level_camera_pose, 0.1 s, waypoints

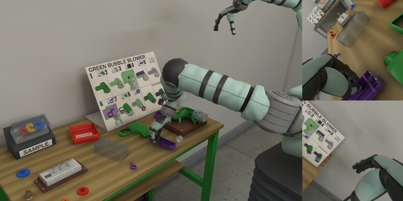R 324 244 1252, 0 100 0, -59 0 81, 81, tips 13 -10 103, 18 89 104, 3 90 105. L 35 652 1000, 0 100 1, 67 -1 74, 0, tips 13 -34 104, 17 -45 105, 4 -44 105. Base. Camera 674, 1 43 91, 100 -2 0
R581561563500600500441500581081t500500500i500500500m500500500 L509663500500600501567499574000t500500500i500500500m500500500 B500500500

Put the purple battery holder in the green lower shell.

L509661500t501491497i500506497m500504498 B500499500
